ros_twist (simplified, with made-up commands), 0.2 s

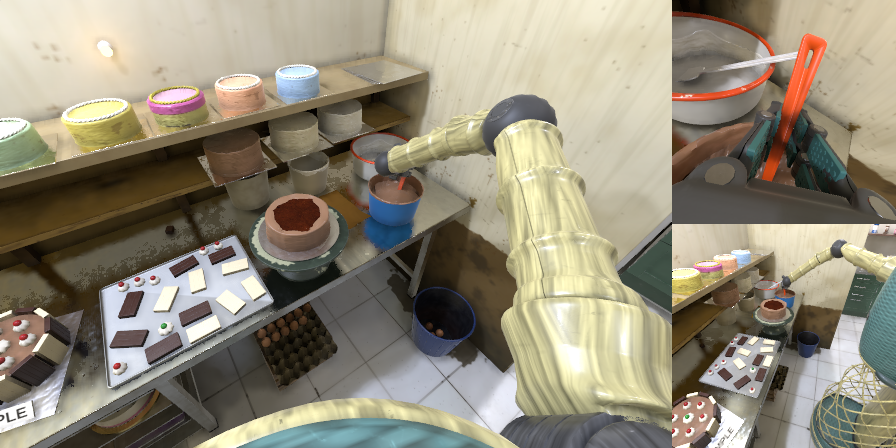R 998 -628 986, 49 -69 -54, -81 -59 2, 18. Base. Camera 130 -28 1641, 69 -23 -69, -32 -95 0

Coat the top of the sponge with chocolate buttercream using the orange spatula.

twist: {linear: {x: 0.033, y: -0.046, z: 0.109}, angular: {x: 0.14, y: 0.07, z: 0.01}}
gripper: {position: 0.000}
cmd_vel: {linear: {x: 0.000, y: 0.000}, angular: {z: 0.00}}
